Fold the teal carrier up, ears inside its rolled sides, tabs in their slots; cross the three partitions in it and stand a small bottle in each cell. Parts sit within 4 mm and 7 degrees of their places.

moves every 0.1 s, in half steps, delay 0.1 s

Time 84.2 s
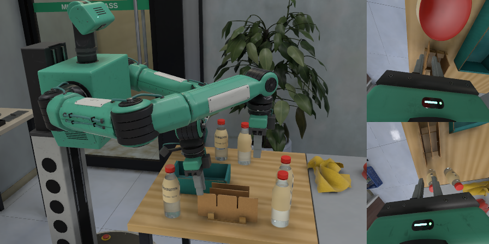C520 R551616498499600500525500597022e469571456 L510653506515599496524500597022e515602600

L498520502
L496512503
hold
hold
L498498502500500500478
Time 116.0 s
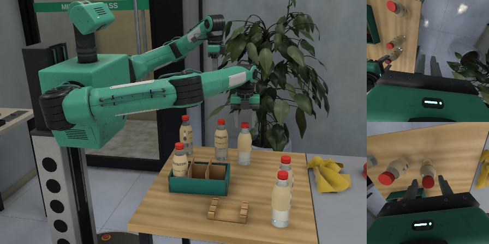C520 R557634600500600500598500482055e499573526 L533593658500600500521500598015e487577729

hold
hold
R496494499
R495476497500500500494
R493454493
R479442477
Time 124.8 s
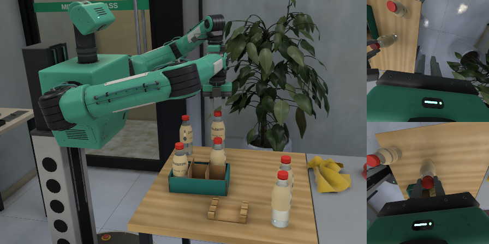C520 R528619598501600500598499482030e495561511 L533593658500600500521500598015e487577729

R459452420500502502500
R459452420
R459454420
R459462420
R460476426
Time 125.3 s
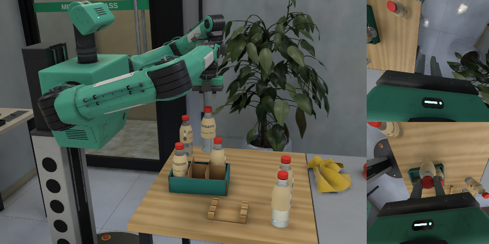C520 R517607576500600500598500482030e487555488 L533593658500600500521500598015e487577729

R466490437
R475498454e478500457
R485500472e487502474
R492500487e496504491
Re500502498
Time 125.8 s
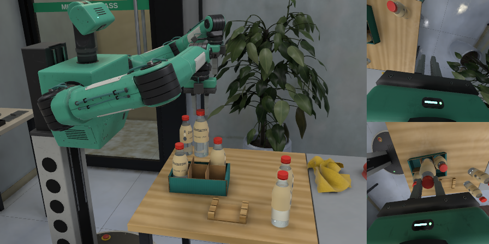C520 R512607566500600500598500482030e482555478 L533593658500600500521500598015e487577729

hold
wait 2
R495504497500498500500
R495512495
R495516495
R495520497
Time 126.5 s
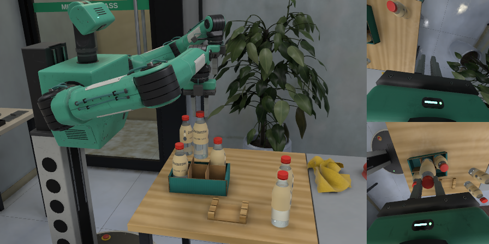C520 R511609565500600499598500482030e482557477 L533593658500600500521500598015e487577729

R496524499
R496528499
R498538498
R498546498
R496550499e506522501
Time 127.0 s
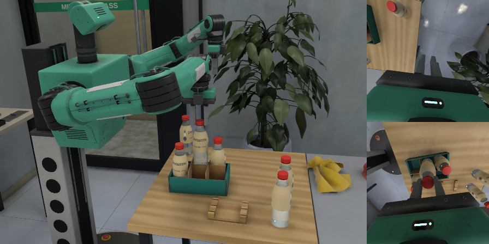C520 R511619565500600499598500482030e483562476 L533593658500600500521500598015e487577729

R495550497
R495542497
R498532498
R498522498
R498514498
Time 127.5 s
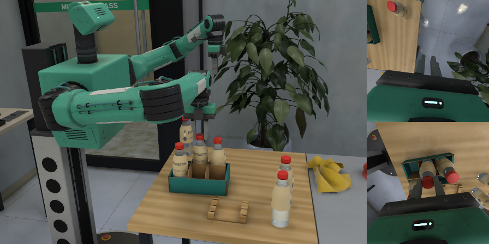C520 R511631565500600499598500482030e485568476 L533593658500600500521500598015e487577729

hold
hold
R498500498
hold
R498496498
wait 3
R498498498500500500514
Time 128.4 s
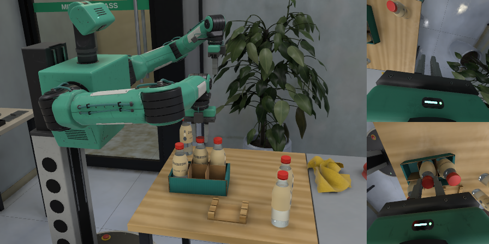C520 R511633565500600499598500482030e485568476 L533593658500600500521500598015e487577729

hold
hold
hold
hold
R498482498500500498500
R496462503
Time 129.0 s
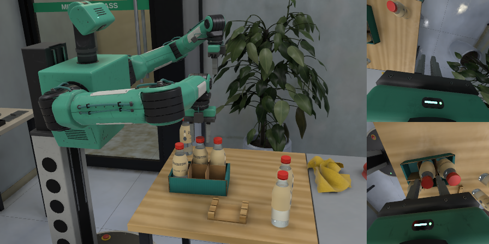C520 R511632565500600499598500482044e485568476 L533593658500600500521500598015e487577729

R491460526
R486468558
R482482587
R476492608500500500504
R473496617e536490607
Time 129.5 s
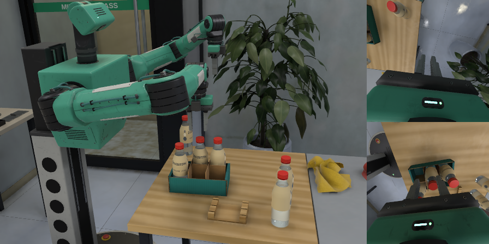C520 R508625580500600499598499482046e491563492 L533593658500600500521500598015e487577729

R473498617e529488611
R473498617
R473498617502500500505
R475498606
R479498592
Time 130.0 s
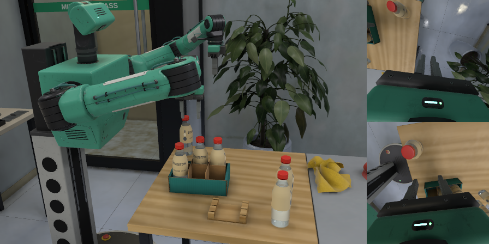C520 R501624613500600499598500482053e497561524 L533593658500600500521500598015e487577729

R483496572
R488498553502500500503
R491498530
hold
R498498498
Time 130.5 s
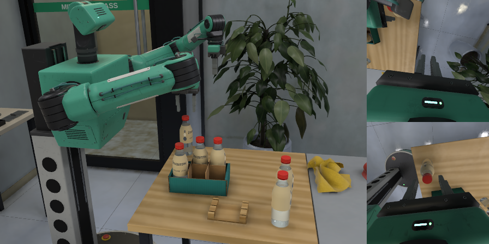C520 R498624629500600499598500482056e496562536 L533593658500600500521500598015e487577729

hold
hold
R494508491
R491520483
R493526485502498498500
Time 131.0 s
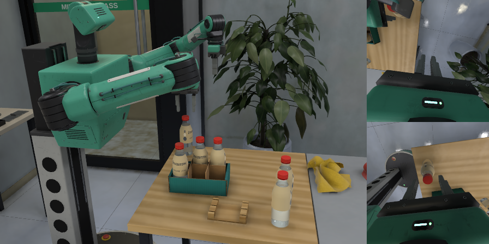C520 R498626628500600500598500482056e497563534 L533593658500600500521500598015e487577729

R495528493
R495528497500500500500
R496524499
R498514498
hold
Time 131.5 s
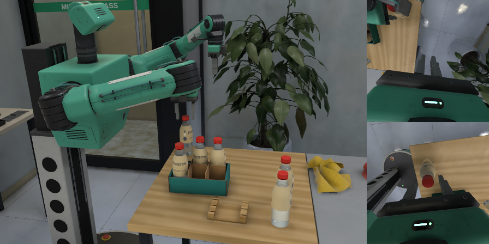C520 R497633626500600500599500483056e498566534 L533593658500600500521500598015e487577729

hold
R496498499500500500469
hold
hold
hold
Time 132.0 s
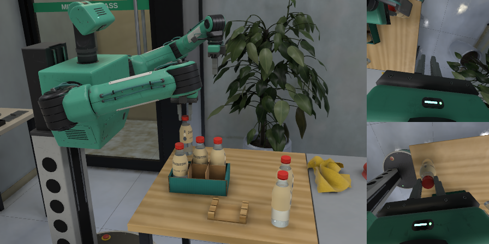C520 R497634626500600500599500483030e498566534 L533593658500600500521500598015e487577729

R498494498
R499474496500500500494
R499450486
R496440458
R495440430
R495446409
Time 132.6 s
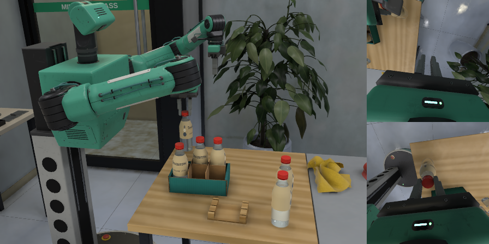C520 R497624620500600500599500483031e496560525 L533593658500600500521500598015e487577729

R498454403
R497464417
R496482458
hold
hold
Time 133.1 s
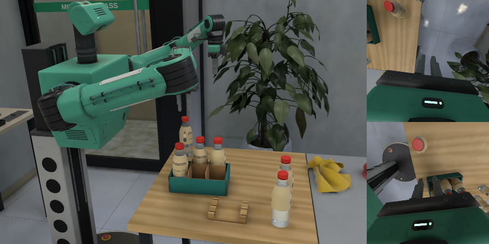C520 R497615601501600500599499483024e494557509 L533593658500600500521500598015e487577729

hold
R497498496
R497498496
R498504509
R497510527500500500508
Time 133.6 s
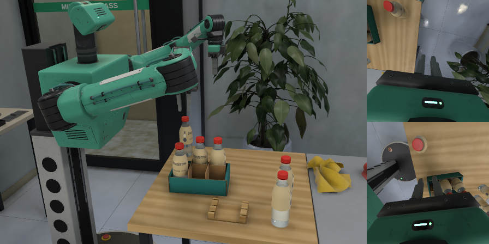C520 R497615602500600500599500483024e494557510 L533593658500600500521500598015e487577729

R498518545
R499524557500500500517
R499526561
R499524557502500498509
R499518547
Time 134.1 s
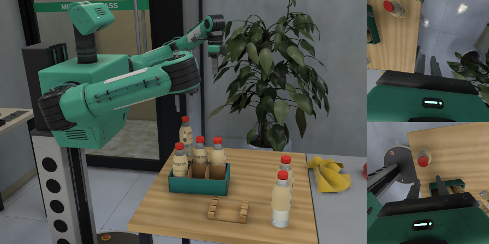C520 R497620615500600499599500483042e496560522 L533593658500600500521500598015e487577729

R499514537502500500505
R498508523
L498498498
hold
hold
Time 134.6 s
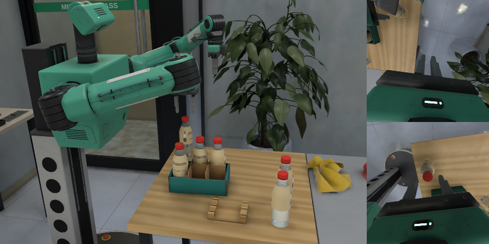C520 R497624623500600500599500483056e497562530 L533593658500600500521500598015e487577729

hold
R498502498
R498512498
R498522498
R495528497
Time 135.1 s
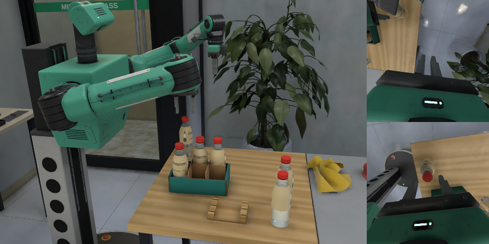C520 R497626623500600500599500483056e497563530 L533593658500600500521500598015e487577729

R495528497
R496526499
R496522499
R498512498498500500500
hold
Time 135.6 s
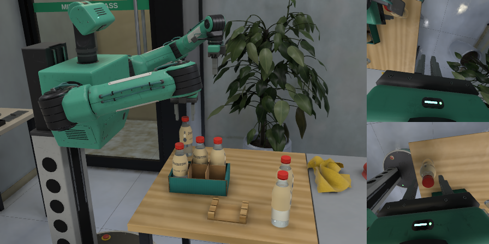C520 R497633623500600500599500483056e498567531 L533593658500600500521500598015e487577729

R498498498
R498498498500502500469
hold
hold
hold
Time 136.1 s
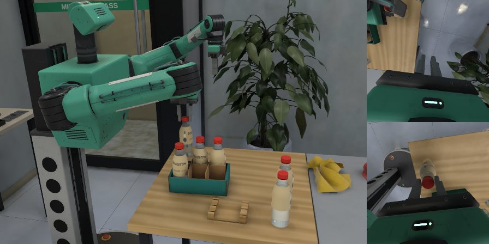C520 R497634623500600499598500482030e498567531 L533593658500600500521500598015e487577729

R497494496
R497476494502500498494
R498452488
R497442462500500500500
R496440434
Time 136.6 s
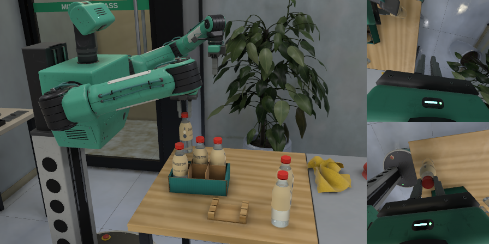C520 R497627621500600500598500482030e497564529 L533593658500600500521500598015e487577729

R496442415
R495448407
R494450405
R494450405
R494454405
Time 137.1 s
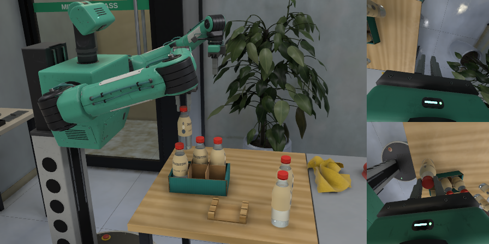C520 R496613597500600500598500482030e494557507 L533593658500600500521500598015e487577729

R496458405
R495472407
R496488413
R496498434500500502500e472508438
R495502454e480508457
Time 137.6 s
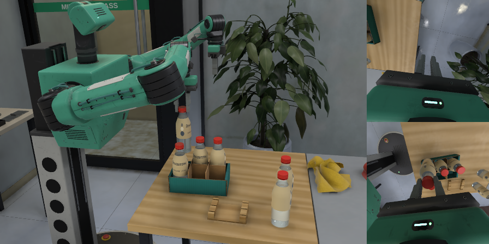C520 R495606571500600500598500482030e483556479 L533593658500600500521500598015e487577729

R498502476e490506478
hold
hold
hold
hold
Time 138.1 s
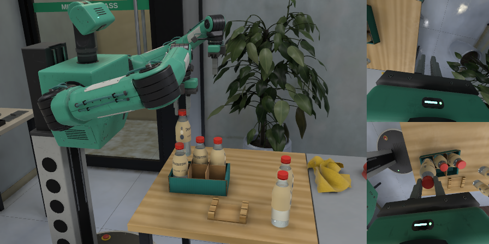C520 R496607568500600500598500482030e482556477 L533593658500600500521500598015e487577729

R495504497500498498500
R495512497
R495518497
R498520498
R498524498
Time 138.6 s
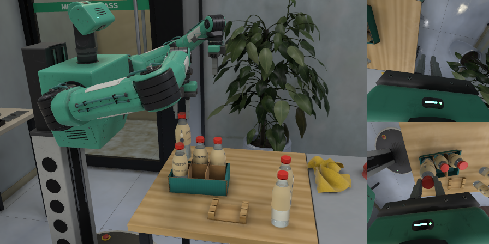C520 R495611568501600500599499483030e482559476 L533593658500600500521500598015e487577729

R496530499
R496538499
R498546498
R496550499
R496548499
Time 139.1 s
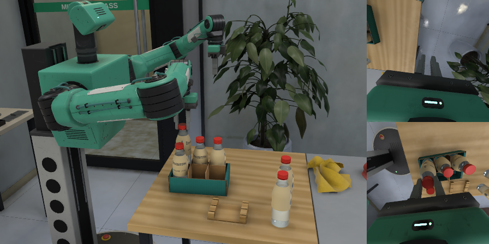C520 R495624568501600500599499483030e484565476 L533593658500600500521500598015e487577729

R496540499
R498530498
R498522498e502508502
R498514498
R496506499
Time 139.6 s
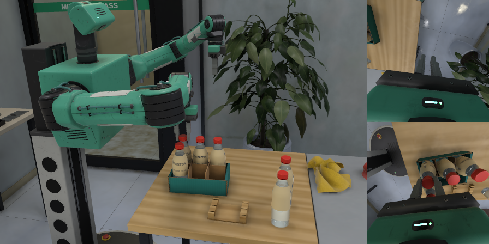C520 R495633568501600500598499483030e485570476 L533593658500600500521500598015e487577729

hold
hold
hold
R498500498500500500514
hold
hold
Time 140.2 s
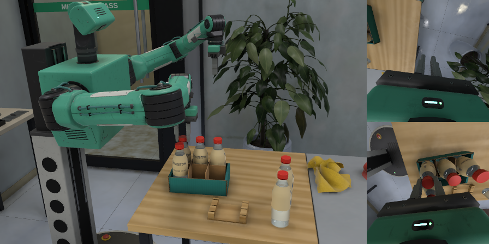C520 R495633568501600500599499483030e485570476 L533593658500600500521500598015e487577729

hold
R498486498
R498466498
R510458488
R530464466
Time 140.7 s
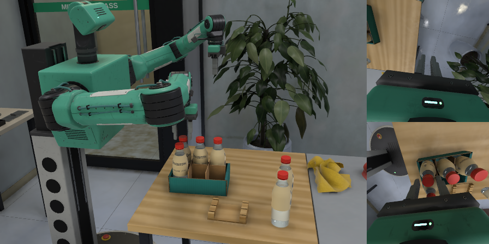C520 R496629568501600500599499483044e484567475 L533593658500600500521500598015e487577729

R552476443
R570490428
R579498420500500500503
R582500417
R582500417500500500503
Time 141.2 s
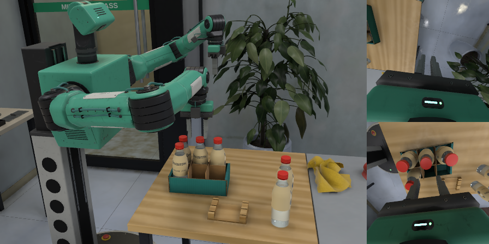C520 R514624550500600500599500483047e476570464 L533593658500600500521500598015e487577729

R580498418e481504477
R580498416
R582498415
R582500417498500498503
R582498417
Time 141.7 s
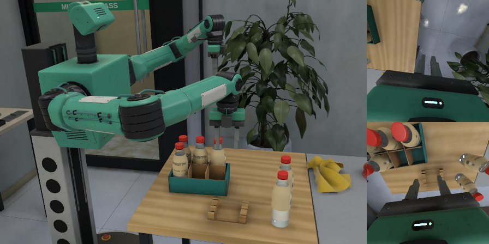C520 R535625530500600500599500483048e473571460 L533593658500600500521500598015e487577729

R582498417
R582498417500500500500
R577498422500500500503
R567498434
R557498445
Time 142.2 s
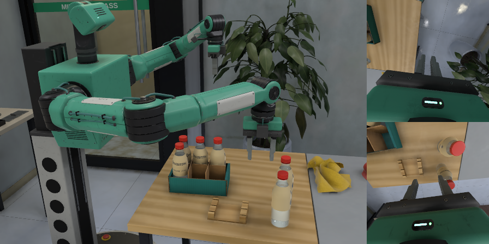C520 R560625505499600501599501483054e477574464 L533593658500600500521500598015e487577729

R546496455
R531496468
R512498488
hold
hold
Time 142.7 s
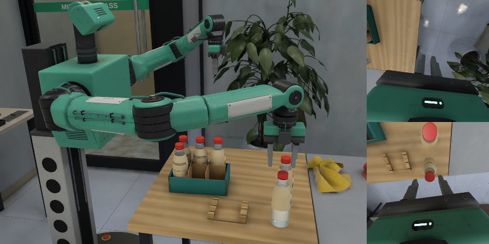C520 R569624497500600500599500483054e480574467 L533593658500600500521500598015e487577729

hold
hold
R500512498
R501524496
R501528496
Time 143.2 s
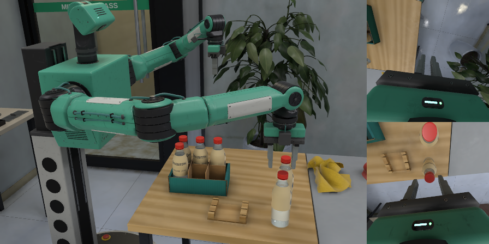C520 R569627496500600500599500483054e480576467 L533593658500600500521500598015e487577729

R502526498
R500526498
R500524498
R500512498
R498502498
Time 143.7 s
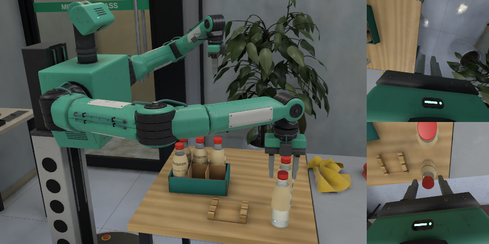C520 R570634496500600500599500483054e481579468 L533593658500600500521500598015e487577729

hold
R496498499500500498471
hold
hold
hold
